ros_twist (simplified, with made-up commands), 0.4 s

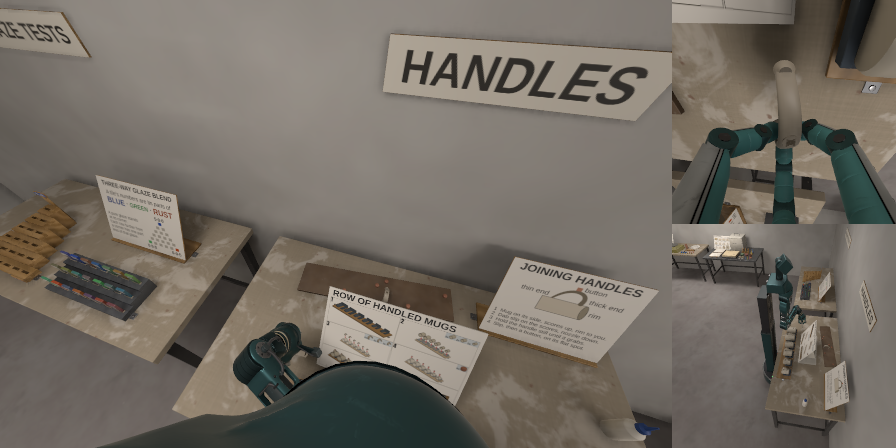R 252 235 111, 10 20 -98, -89 45 0, 8, tips 0 -12 151, 10 6 152, -11 7 152. Base. Head 18 48. Camera 105 24 893, 64 21 -74, 31 -95 0

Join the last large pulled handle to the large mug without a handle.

twist: {linear: {x: -0.133, y: -0.036, z: 0.037}, angular: {x: -0.12, y: -0.13, z: 1.08}}
gripper: {position: 0.000}
thumb: {thumb_x: 0.000, thumb_y: 0.000, thumb_z: 0.000}
index: {index_x: 0.000, index_y: 0.000, index_z: 0.000}
middle: {middle_x: 0.000, middle_y: 0.000, middle_z: 0.000}
cmd_vel: {linear: {x: 0.000, y: 0.000}, angular: {z: 0.000}}
head: {pan: 0.00, tilt: 0.00}
